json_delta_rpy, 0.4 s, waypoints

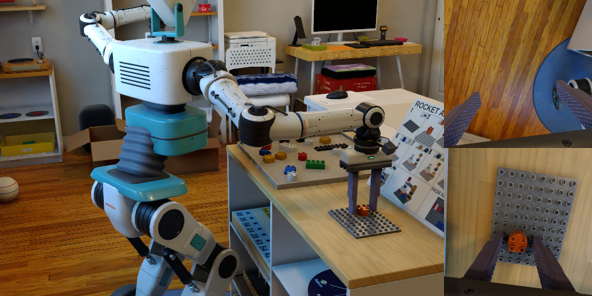R 203 -665 25, -1 0 -100, -89 45 1, 50. L 383 503 238, 0 0 -100, 0 -100 0, 128. Base. Camera -940 -1388 640, 63 71 -32, 74 -67 -3

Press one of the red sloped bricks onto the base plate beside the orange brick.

{"right": {"position": {"x": 0.4, "y": -0.1, "z": 5.1}}, "base": {"forward": -0.1, "left": 0.0, "turn_left": 0.0}}
